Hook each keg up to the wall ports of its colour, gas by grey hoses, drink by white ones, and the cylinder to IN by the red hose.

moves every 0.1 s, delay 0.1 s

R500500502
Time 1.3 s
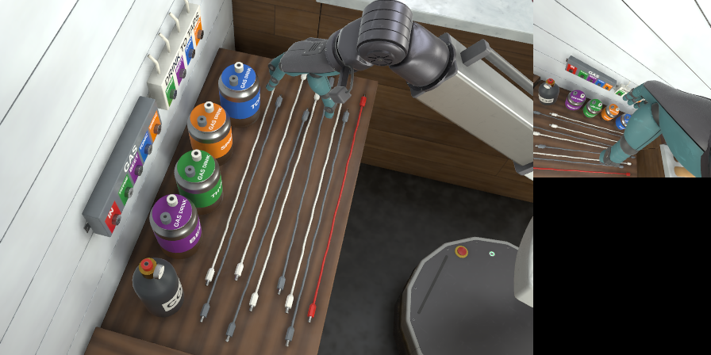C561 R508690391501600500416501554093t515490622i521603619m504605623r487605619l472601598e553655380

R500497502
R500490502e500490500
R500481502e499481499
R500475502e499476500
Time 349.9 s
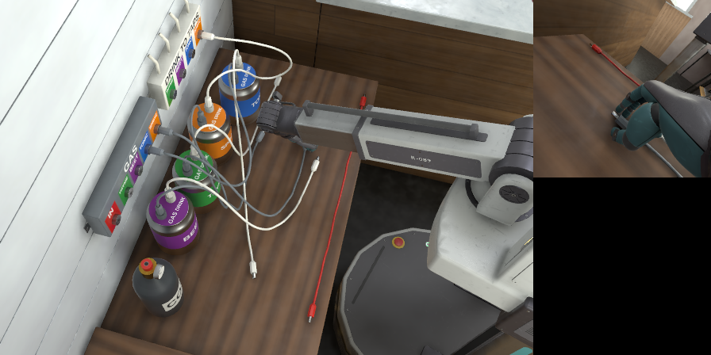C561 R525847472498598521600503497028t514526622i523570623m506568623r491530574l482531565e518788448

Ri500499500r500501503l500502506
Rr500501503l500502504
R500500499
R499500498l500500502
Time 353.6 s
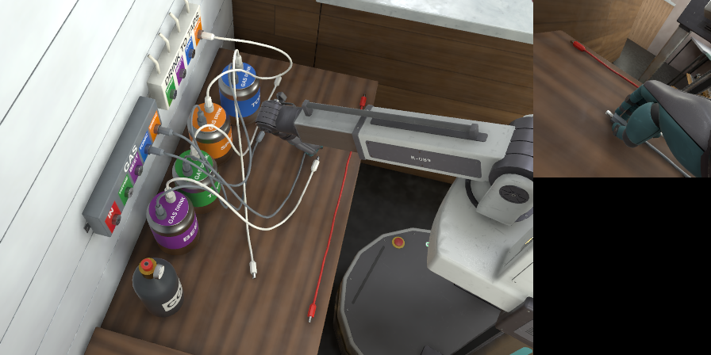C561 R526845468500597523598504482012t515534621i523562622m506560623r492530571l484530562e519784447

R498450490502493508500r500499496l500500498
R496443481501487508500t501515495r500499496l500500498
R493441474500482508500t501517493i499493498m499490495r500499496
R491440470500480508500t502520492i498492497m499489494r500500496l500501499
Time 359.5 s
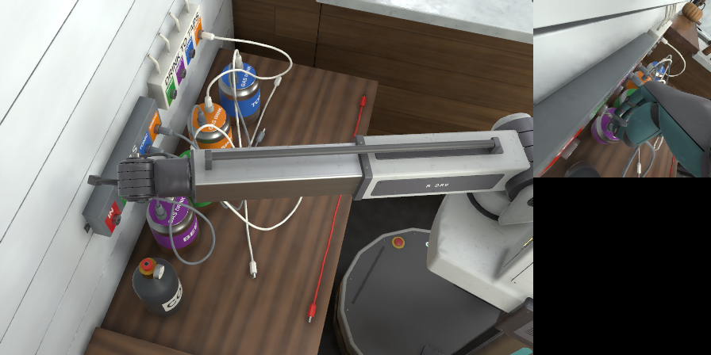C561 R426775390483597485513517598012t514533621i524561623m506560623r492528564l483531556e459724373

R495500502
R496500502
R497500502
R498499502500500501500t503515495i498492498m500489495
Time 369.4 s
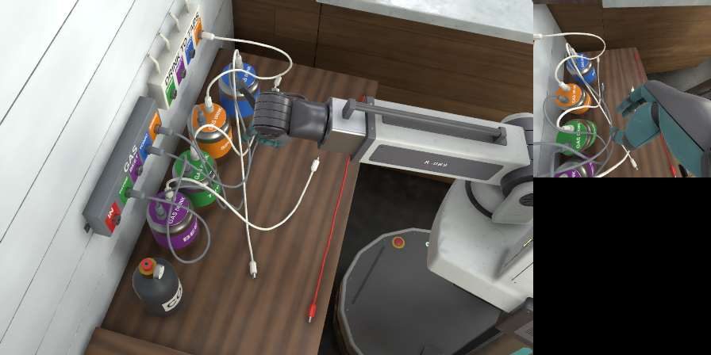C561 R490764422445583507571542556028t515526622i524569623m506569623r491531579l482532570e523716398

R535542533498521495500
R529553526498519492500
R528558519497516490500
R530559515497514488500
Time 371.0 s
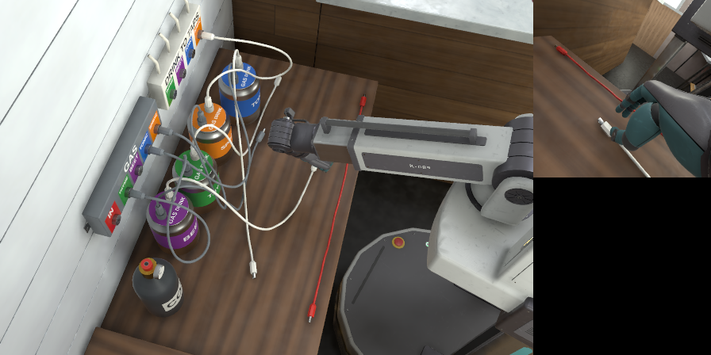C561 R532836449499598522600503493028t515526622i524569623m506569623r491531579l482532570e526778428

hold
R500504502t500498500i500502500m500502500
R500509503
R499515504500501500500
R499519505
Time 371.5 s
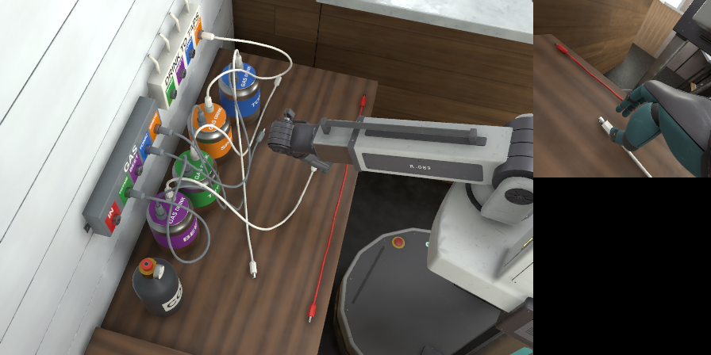C561 R532838449498598522600503493030t515525622i524570623m506570623r491531579l482532570e526779429

R500519504500501500500
R500515502
R500510501
R499506501
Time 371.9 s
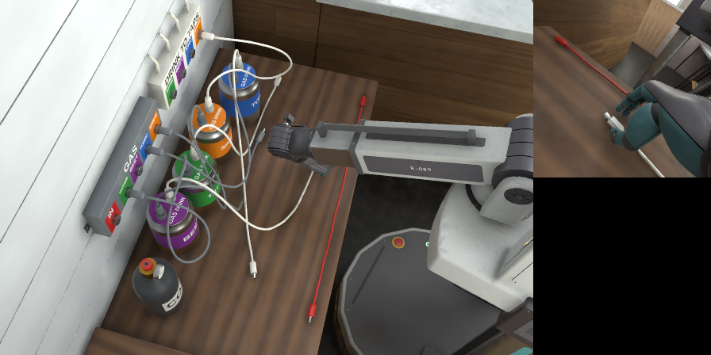C561 R532846451499597522600503492031t515524622i524571623m506570623r491531579l482532570e526786430

R497503502
R495501502
R490500503
R486500504
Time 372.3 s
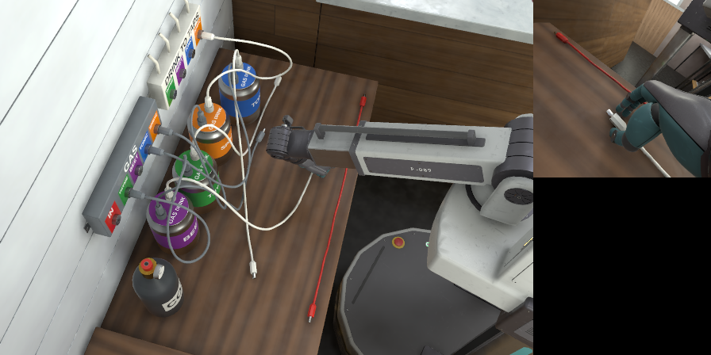C561 R531847451499598522600503492031t515524622i524571623m506570623r491531579l482532570e525787430

R485500505
R487500504
R490500503
R494500502
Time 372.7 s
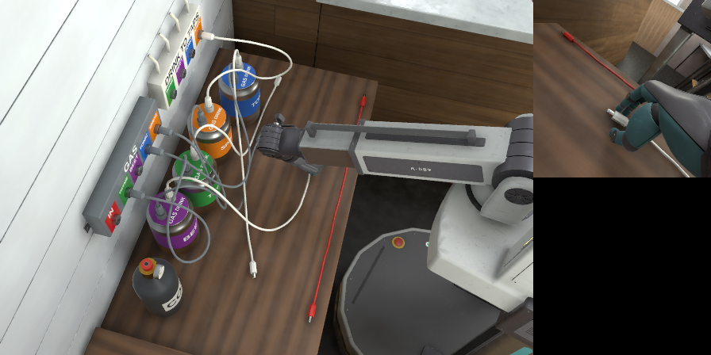C561 R525847453499598522600503492031t515524622i524571623m506571623r491531579l482532570e518788432

hold
hold
hold
hold
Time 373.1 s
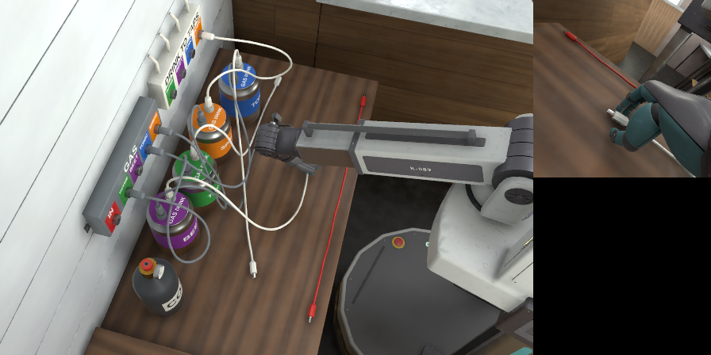C561 R524847453499598522600503492032t515524622i524571623m506571623r491531579l482532570e518788432

hold
R502501500t500502500i500496500m500498500
R503502499t500505500i500493500m500495500
R504502499i500493500m500495500
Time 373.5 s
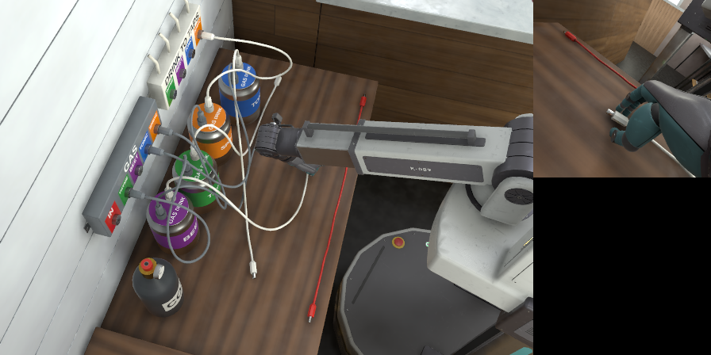C561 R525847452499598522600503492027t515526622i524568623m506569623r491531579l482532570e518788432

R504501500t500504500i500493499m500495500
R503501500t500504500i500493499m500495500
R502501500m500496500
R501501500t500504500m500495500
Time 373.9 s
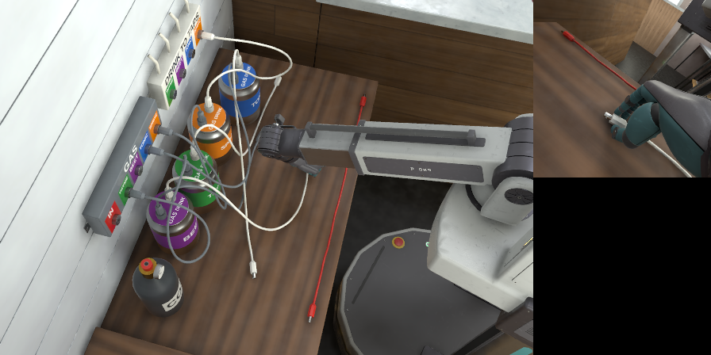C561 R526847452499598522600503492016t515531622i524560622m507562623r491531579l482532570e520788431

Rt500499500i500502500m500495500
Rm500495500
Rt500506498i499496499m500498499r500500499l501500500
Rt501517495i499491498m499496497r500499496l501499497
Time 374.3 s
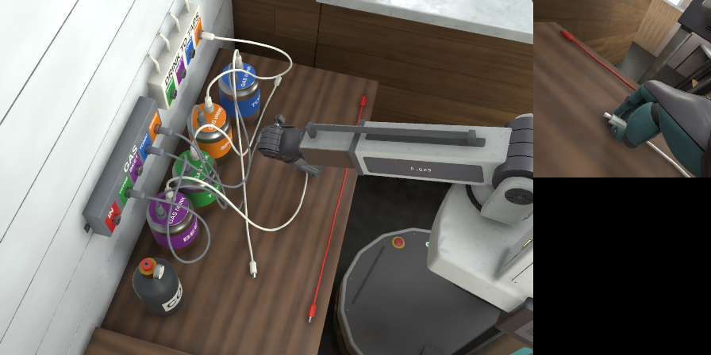C561 R526847452499598522600503492015t515530622i524561622m507559623r491531578l482532570e520788431

Rt502524491i498488496m499492495l502499496
Ri498489497m499490495r500499496
Rt503522491i498488496m499489495r500499496l502500496
Rr500499496l501499496
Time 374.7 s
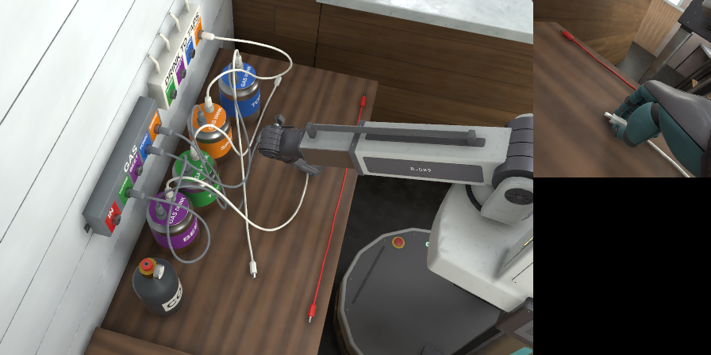C561 R526847452499598522600503492012t515533622i524559622m506560622r491530574l483531566e520788431

Rt502515494i498491497m499492497r500499496l501499496
R500501501r500499496l501499496
R499502501t502515495r500499496l501500496
Rt502518494i499490498m500492497r500499496
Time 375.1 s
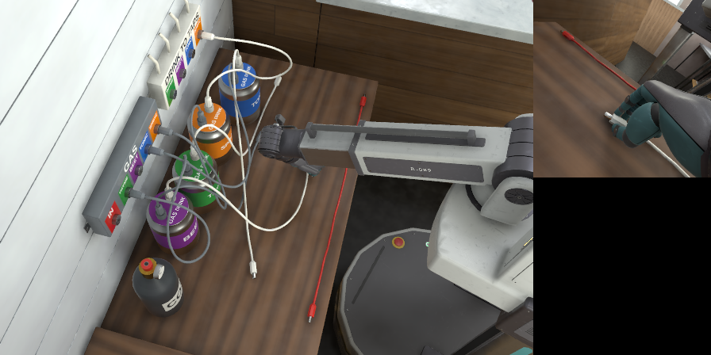C561 R526847452499598522600503492012t515533622i523559622m506560622r492529570l484530560e520788431

Rt503520492i499489497m500491496r500499496l500500498
Rt503522491i498488496m500490496r500500496l500501498
Rr500500496
R500498501500500501500
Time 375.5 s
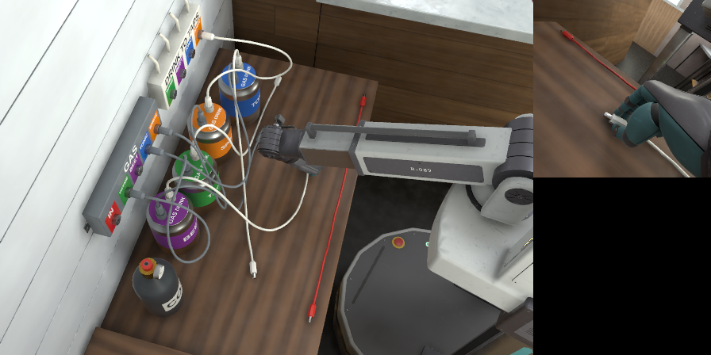C561 R526847452499598522600503492012t515533622i524559622m507559622r492528566l483531557e520788431

R500491501500500502500r500500497
R500476501500498504500t502518493i498490497m499491496
R501457502499493508500t502515495i499491498m499493497
R501444504497487510500
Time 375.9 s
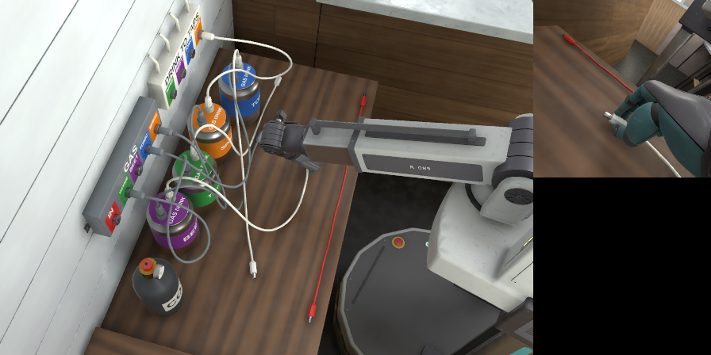C561 R526837452492597521599510496012t515533622i523559622m507560623r492528565l483531556e524778430

R501440507495480511500t502517493i499490497m499491496
R497438510495475511500t503520492i498490497m499490496
R492437512497474511500t503523490i497489496m499489495
R484436515499475510500t503522491
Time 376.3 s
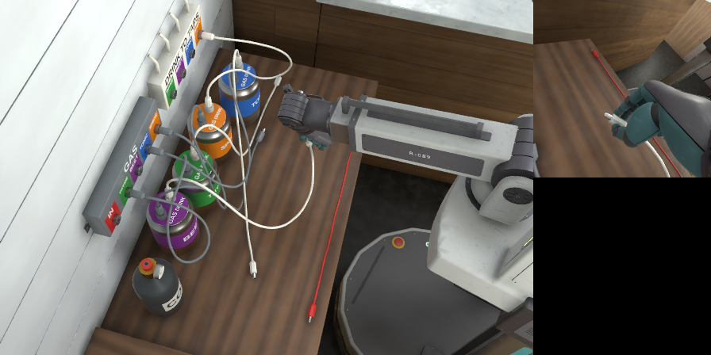C561 R524811455471595508593526526012t515533622i524559622m506560623r492528565l483531556e536753430

R477437518501477510500i498488496
R475437519503479510500
R476436517505480509500
R479440513506479508500
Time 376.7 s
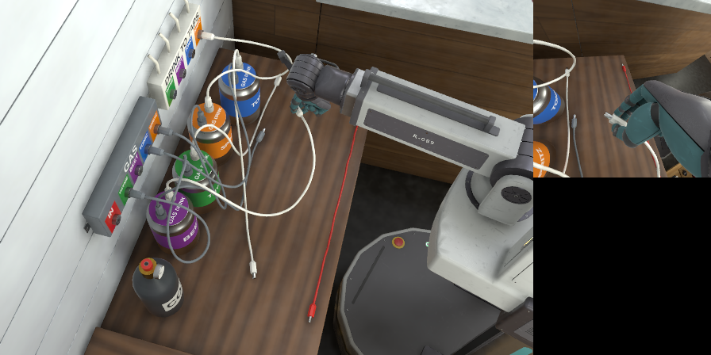C561 R514784461457590500576536554012t515533622i524559622m506560623r492528565l483531556e539731432

R481449507507477505500
R474461505506475502500
R459472507505475498500
R444479512504478496500
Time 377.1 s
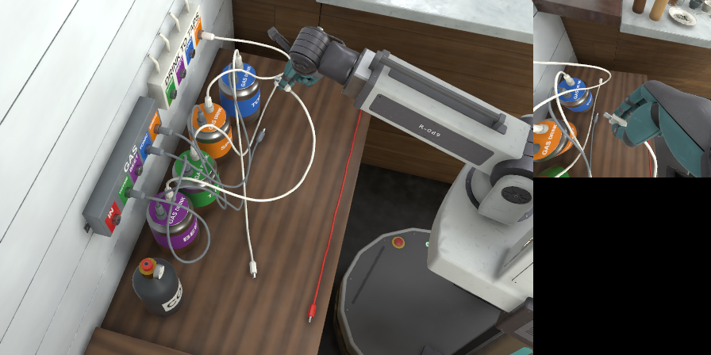C561 R505767463455589492554534577012t515533622i524559622m506560623r492528565l483531556e539720432

R436480515504481496500
R434485516503483497500
R435493517502485496500
R444508515501488495500
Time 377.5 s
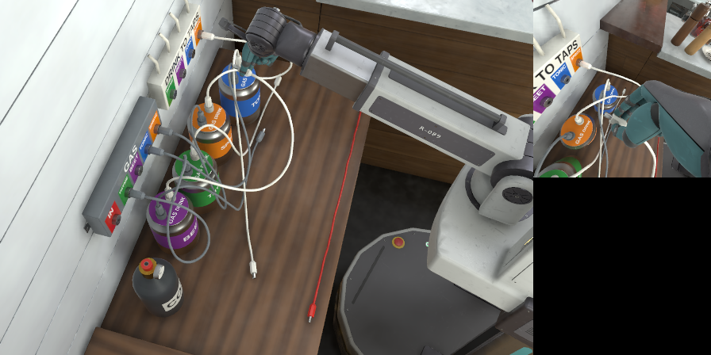C561 R476760470465593485531527591012t515533622i524559622m506560623r492528565l483531556e510712441

R457525512499492493500
R471531509498495494500
R483524506499497496500
R492513503
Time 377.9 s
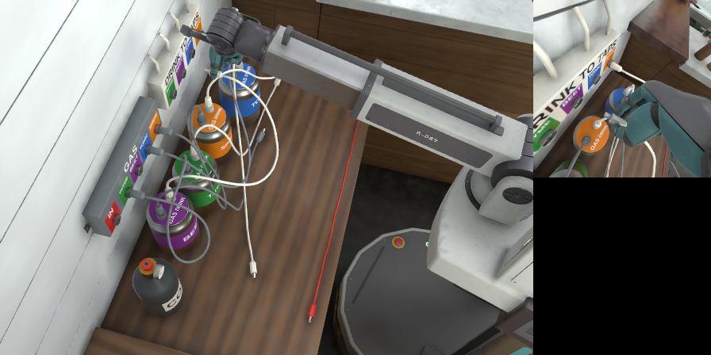C561 R462771473475595480525526593012t515533622i524559622m506560623r492528565l483531556e494719446

Rt503518493i498490497m499491496
Rt502515495i498491498m499493497
hold
hold
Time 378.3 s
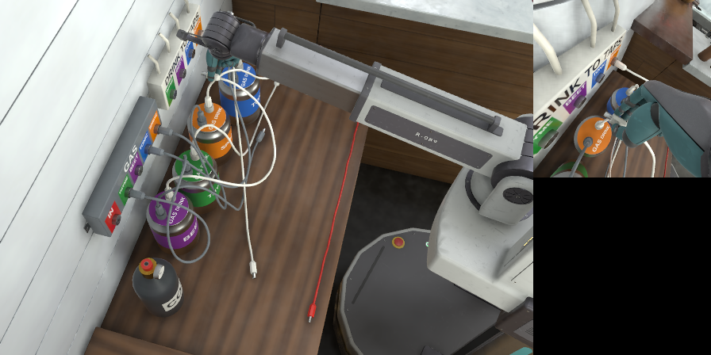C561 R462772473475595481524526594012t515532622i524559622m506560623r492528565l483531556e494720446

Rt502516494
hold
hold
R501500502
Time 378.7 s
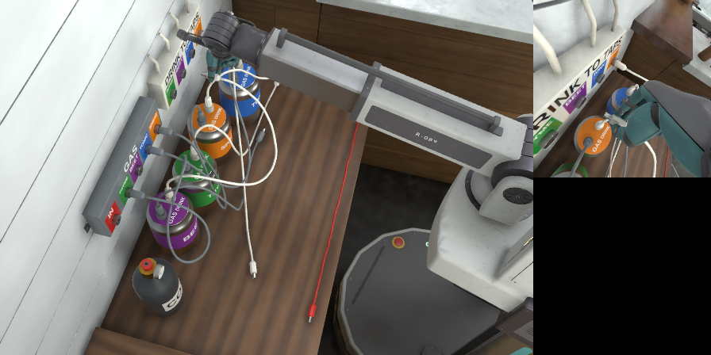C561 R462772473475595481525526594012t515532622i524558622m506560623r492528565l483531556e494720446

hold
hold
hold
hold
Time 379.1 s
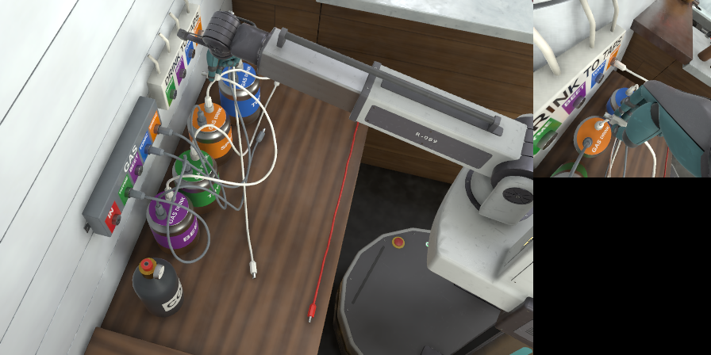C561 R462772474475595481525526593012t515532622i524558622m506560623r492528565l483531556e494720447

R500500501499500499500
R499500501
R494503502
R487507504500501500500
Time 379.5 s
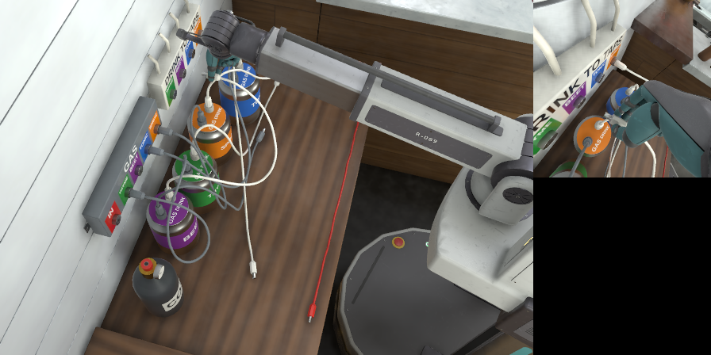C561 R461772474476595480525526593012t515532622i524558622m506560623r492528565l483531556e492720447

R481509506
R478508507500501499500
R483505505
R489502504
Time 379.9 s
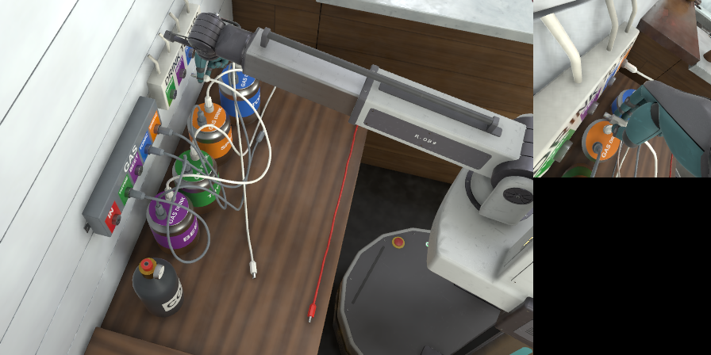C561 R453776476477595480526526593012t515532622i524558622m506560623r492528565l483531556e484723449

R495500502
hold
hold
hold
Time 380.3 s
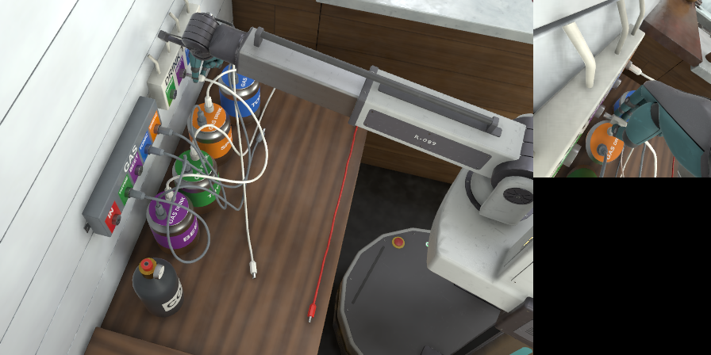C561 R452776476477595480526526593012t515532622i524558622m506560623r492528565l483531556e483723450

hold
hold
R500500502500500501500
R499500503
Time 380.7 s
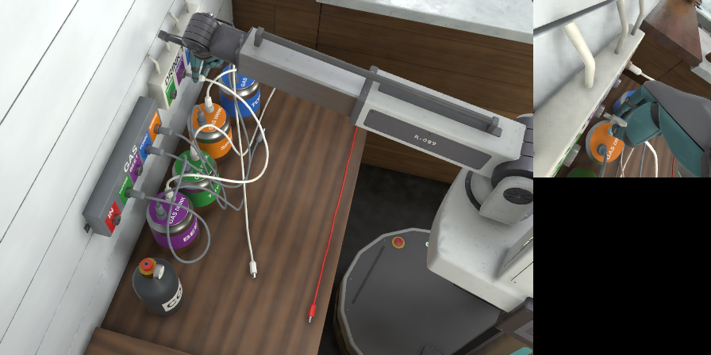C561 R452776476476595480526526593012t515532622i524558622m506560623r492528565l483531556e483723450

R498500503
R497500502
R496500502
R496499502
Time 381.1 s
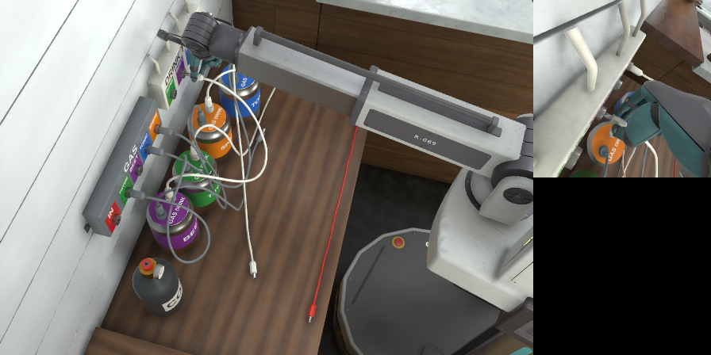C561 R450776477476595480526526593012t515532622i524558622m506560623r492528565l483531556e482723450

R497499502
hold
hold
R497500501500500501500t504520492i498491497m500491496
R494499502t504517494i499493498m500492497
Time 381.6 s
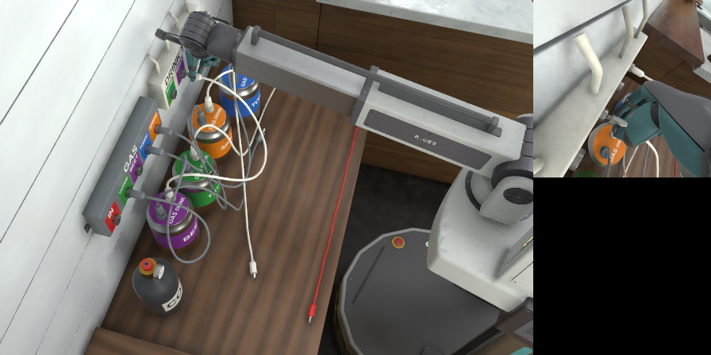C561 R450776477476595480526526593012t514532622i523558622m506560623r492528565l483531556e481723451

R493499502500501501500t505519493i499491497m500491496
R492500502t505521492i499490497m499490495
R494500502500500500500t505523491i498488497m499489495
hold
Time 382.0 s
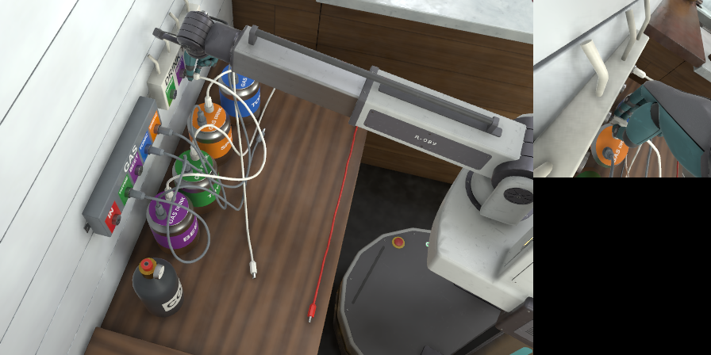C561 R448776478475595481527526593012t513533622i524558622m506560622r492528565l483531556e479723451

Rt507523491
hold
R497500501t506518493i498492497m500492496
R498500501t502506498i499497499m500497499r500500499
R500500501t500499500i500501500m500501500r500500501l501500500
